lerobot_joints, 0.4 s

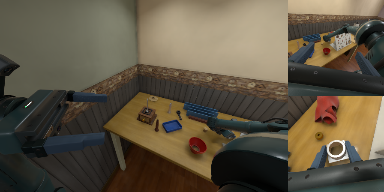R joints 18 74 -56 68 -150 73 128, 256 -752 36, -26 -78 -57, -95 32 0, 48. L joints 40 -8 -6 133 87 -105 172, 289 -14 468, -14 -97 -22, -99 15 -2, 110. Torso joints 465. Base. Camera 110 -37 614, 77 -34 -54, -41 -91 0
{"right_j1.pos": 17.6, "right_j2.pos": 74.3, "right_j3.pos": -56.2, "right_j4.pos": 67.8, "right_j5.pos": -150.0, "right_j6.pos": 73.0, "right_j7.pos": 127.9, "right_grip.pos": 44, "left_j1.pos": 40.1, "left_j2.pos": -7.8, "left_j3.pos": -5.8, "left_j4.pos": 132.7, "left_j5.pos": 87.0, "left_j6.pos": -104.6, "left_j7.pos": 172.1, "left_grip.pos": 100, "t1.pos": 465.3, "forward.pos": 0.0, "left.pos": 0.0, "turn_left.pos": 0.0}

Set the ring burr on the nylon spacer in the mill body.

{"right_j1.pos": 25.0, "right_j2.pos": 72.9, "right_j3.pos": -54.3, "right_j4.pos": 79.9, "right_j5.pos": -155.2, "right_j6.pos": 85.2, "right_j7.pos": 123.1, "right_grip.pos": 33, "left_j1.pos": 40.1, "left_j2.pos": -7.8, "left_j3.pos": -5.8, "left_j4.pos": 132.7, "left_j5.pos": 87.0, "left_j6.pos": -104.6, "left_j7.pos": 172.1, "left_grip.pos": 100, "t1.pos": 465.4, "forward.pos": 0.0, "left.pos": 0.0, "turn_left.pos": 0.0}
